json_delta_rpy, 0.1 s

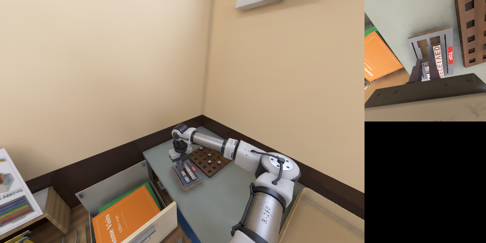R 686 201 883, 0 0 -100, 75 -67 0, 17. Base. Camera 255 32 1424, 82 30 -49, 35 -94 0

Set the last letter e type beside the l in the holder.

{"arm": {"position": {"x": -0.3, "y": 0.4, "z": -3.2}, "grip": 0.00}}
